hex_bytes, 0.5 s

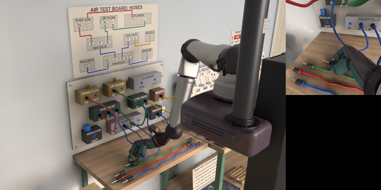R -44 739 1126, -48 79 -39, -64 0 77, 8, tips 15 30 124, 15 63 126, 6 44 74, -10 40 66, -22 40 59. Base. Camera 1604, 0 35 94, 100 0 0

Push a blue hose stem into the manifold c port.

7C48017CA800800800EA78008008008008008008037FF807800800800800800800800800800
